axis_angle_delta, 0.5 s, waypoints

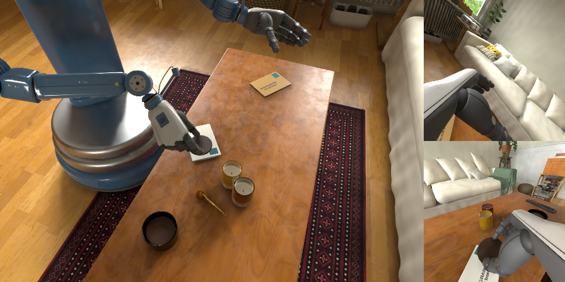R 505 260 480, 11 53 -84, 98 -20 1, 38, tips 22 25 177, 22 107 178, 9 63 90, -15 60 80, -31 60 72. L 375 695 676, 94 15 -31, 19 -98 8, 136, tips 21 15 175, 30 -148 177, 6 -149 178, -18 -150 173, -40 -147 146. Camera 1042 52 1225, -55 27 -79, 44 90 0

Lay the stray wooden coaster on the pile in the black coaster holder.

right position: 12.8 -14.6 3.3; rotation: -0.01 -0.01 -1.00 7.5; gripper: 2.3; thumb: 0.2 2.8 -0.5; index: 0.3 -2.8 -0.7; middle: 0.0 -0.1 0.0; ring: 0.0 0.0 0.0; little: 0.1 0.0 0.0
left position: 0.0 0.0 0.0; rotation: -0.62 0.76 0.20 0.1
